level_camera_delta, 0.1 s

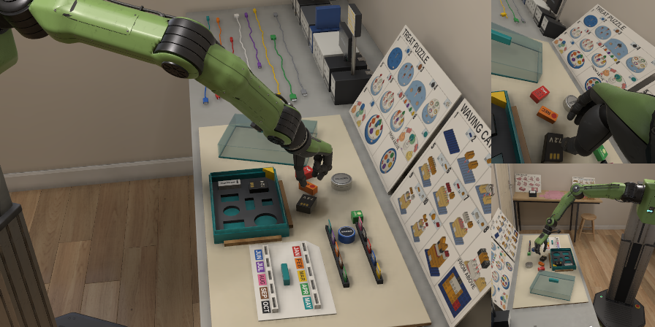R 109 881 1252, 0 100 0, 74 0 67, 31, tips 15 24 125, 23 70 126, 6 70 125, -10 40 66. Base. Camera 1789, -3 55 83, 100 5 0

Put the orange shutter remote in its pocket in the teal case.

R500500500500500500501t500500500i500500500m500500500r500500500 B500500504
